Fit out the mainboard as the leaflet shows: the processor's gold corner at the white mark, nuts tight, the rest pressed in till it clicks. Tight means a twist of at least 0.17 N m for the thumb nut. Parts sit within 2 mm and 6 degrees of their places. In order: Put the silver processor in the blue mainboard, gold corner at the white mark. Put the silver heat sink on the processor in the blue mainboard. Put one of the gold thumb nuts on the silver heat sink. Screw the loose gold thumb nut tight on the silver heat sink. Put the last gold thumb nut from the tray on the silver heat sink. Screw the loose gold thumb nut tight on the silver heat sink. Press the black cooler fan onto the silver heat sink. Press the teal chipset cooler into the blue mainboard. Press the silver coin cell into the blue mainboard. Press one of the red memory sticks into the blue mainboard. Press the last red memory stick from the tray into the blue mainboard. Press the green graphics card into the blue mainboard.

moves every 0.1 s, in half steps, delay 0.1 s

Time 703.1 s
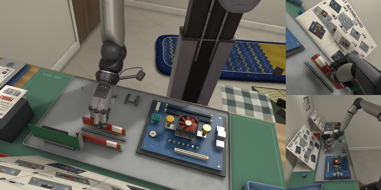C547 R481626338495598482475481405003t513533604i520548605m505547604r492536548e489524408

R600434528497498500500
R612432533
R618440535497500500500e556430491
R624450537e558442485
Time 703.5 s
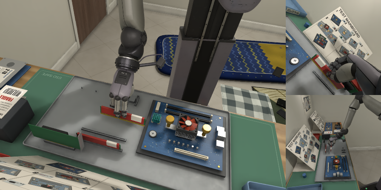C547 R496616342495598481475480405003t513533604i520548605m505547604r492536548e496512406

R629470536499500502500
R634486537499498502500
R637500540497498500500
R635510538497498500500
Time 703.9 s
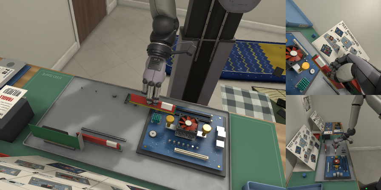C547 R517610347494598479475479405003t513533604i520548605m505547604r492536548e506504402

R621530534497498500500
R600550528
R577566522497500500500
R556570516
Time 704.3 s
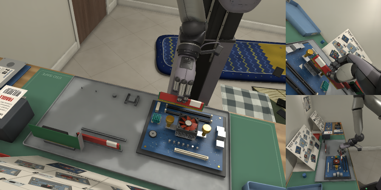C547 R537614353494597478477477406003t513533604i520548605m505547604r492536548e515508390

R537562511
R522548507
R510528503
hold
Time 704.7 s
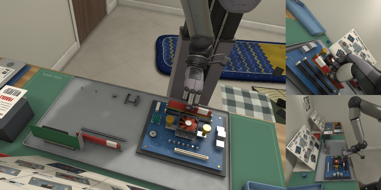C547 R544624355494597477476476406003t513533604i520548605m505547604r492536548e520521380

R503502500
R502500501500498500500
hold
hold
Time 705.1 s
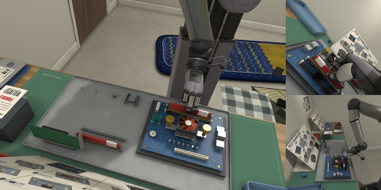C547 R545626355494597477477476406003t513533604i520548605m505547604r492536548e521523379

hold
R503500500507498498500e488494508
R502502497512496494500
R502504497512496494500
R501506498
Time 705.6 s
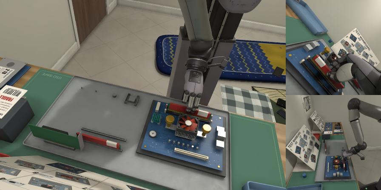C547 R545627355495598480477479405003t513533604i520548605m505547604r492536548e520522380

hold
R503504500
R503506500
R502506501
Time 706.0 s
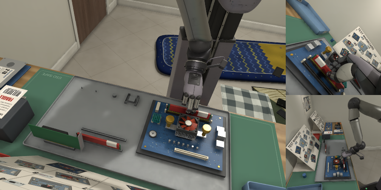C547 R545628355497598483478483404003t513533604i520548605m505547604r492536548e519522380

R502506501
hold
hold
hold
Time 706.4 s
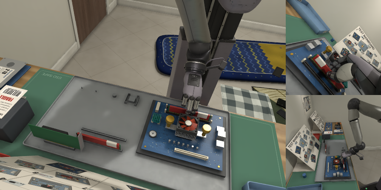C547 R545629354497598483478483404002t513533604i520548605m505548605r492536548e519523380

hold
R504502501493498505500t501512496i499493498m500494498
R503504500487500507500t502518492i498490496m500491496
R504506498487500507500i498489496
R504508498t502518492m499491496
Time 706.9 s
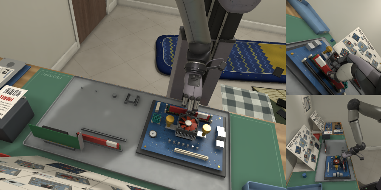C547 R545629354495598480479480404001t513534604i520548605m505548605r492536548e520524379

R502510497r500501499
R501510498
R501510498
hold
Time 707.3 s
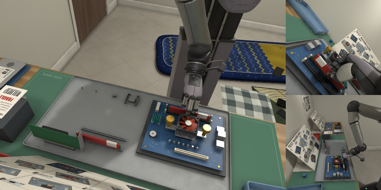C547 R545629354494597476479476405001t512534604i520548605m505548605r492536547e521526378

hold
R502502497
R502498497
R502496497
hold
